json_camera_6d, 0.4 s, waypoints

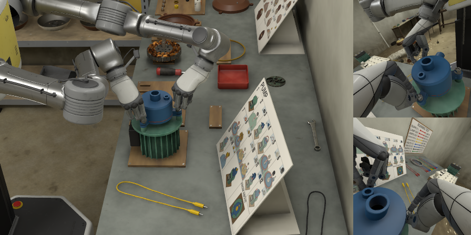R -109 4 1823, 25 75 61, 36 51 -78, 0, tips 16 38 134, 18 60 134, 7 48 68, -11 47 61. L 11 -36 1854, -13 74 67, 64 -45 62, 0, tips 18 -48 133, 17 -60 137, 6 -47 80, -11 -44 71. Base. Camera 1246, -4 -81 -59
{"right": {"position": [-0.109, 0.004, 1.823], "rotation": [0.897, -0.417, 0.144, 0.363, 0.511, -0.779], "gripper": 0.000, "thumb": [0.016, 0.038, 0.134], "index": [0.018, 0.060, 0.134], "middle": [0.007, 0.048, 0.068], "ring": [-0.011, 0.047, 0.061]}, "left": {"position": [0.011, -0.036, 1.854], "rotation": [-0.761, -0.503, 0.409, 0.636, -0.454, 0.625], "gripper": 0.000, "thumb": [0.018, -0.048, 0.133], "index": [0.017, -0.060, 0.137], "middle": [0.006, -0.047, 0.080], "ring": [-0.011, -0.044, 0.071]}, "base": [0.000, 0.000, 0.000]}

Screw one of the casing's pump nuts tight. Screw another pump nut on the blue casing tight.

{"right": {"position": [-0.108, 0.003, 1.824], "rotation": [0.885, -0.434, 0.168, 0.393, 0.503, -0.770], "gripper": 0.002, "thumb": [0.016, 0.036, 0.134], "index": [0.019, 0.061, 0.134], "middle": [0.007, 0.048, 0.069], "ring": [-0.011, 0.047, 0.060]}, "left": {"position": [0.008, -0.041, 1.859], "rotation": [-0.884, -0.397, 0.248, 0.441, -0.527, 0.727], "gripper": 0.019, "thumb": [0.014, -0.022, 0.134], "index": [0.016, -0.068, 0.135], "middle": [0.006, -0.047, 0.080], "ring": [-0.011, -0.044, 0.071]}, "base": [0.000, 0.000, 0.001]}
